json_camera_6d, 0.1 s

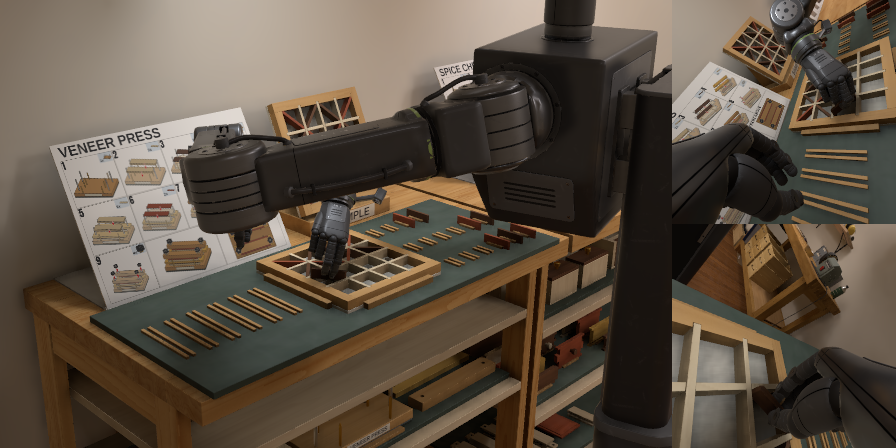R -12 81 1651, -23 93 27, 0 28 -96, 2, tips 12 32 105, 19 47 105, 4 46 104, -8 33 56, -18 33 51. L -151 23 1483, 0 94 35, -2 35 -94, 13, tips 13 -27 105, 20 -52 106, 5 -52 105, -8 -34 56, -18 -33 50. Base. Camera 705, 0 -94 -35
{"right": {"position": [-0.012, 0.081, 1.651], "rotation": [0.973, 0.221, 0.065, 0.001, 0.281, -0.960], "gripper": 0.002, "thumb": [0.012, 0.032, 0.105], "index": [0.019, 0.047, 0.105], "middle": [0.004, 0.046, 0.104], "ring": [-0.008, 0.033, 0.056], "little": [-0.018, 0.033, 0.051]}, "left": {"position": [-0.151, 0.023, 1.483], "rotation": [1.000, 0.011, -0.021, -0.023, 0.350, -0.937], "gripper": 0.013, "thumb": [0.013, -0.027, 0.105], "index": [0.020, -0.052, 0.106], "middle": [0.005, -0.052, 0.105], "ring": [-0.008, -0.034, 0.056], "little": [-0.018, -0.033, 0.050]}, "base": [0.000, 0.000, 0.000]}

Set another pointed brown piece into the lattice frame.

{"right": {"position": [-0.012, 0.086, 1.652], "rotation": [0.979, 0.196, 0.056, -0.001, 0.281, -0.960], "gripper": 0.000, "thumb": [0.011, 0.040, 0.102], "index": [0.018, 0.044, 0.104], "middle": [0.004, 0.043, 0.102], "ring": [-0.009, 0.033, 0.056], "little": [-0.018, 0.033, 0.051]}, "left": {"position": [-0.151, 0.023, 1.483], "rotation": [1.000, 0.011, -0.021, -0.023, 0.349, -0.937], "gripper": 0.013, "thumb": [0.013, -0.027, 0.105], "index": [0.020, -0.052, 0.106], "middle": [0.005, -0.052, 0.105], "ring": [-0.008, -0.034, 0.055], "little": [-0.018, -0.033, 0.050]}, "base": [0.000, 0.000, 0.000]}
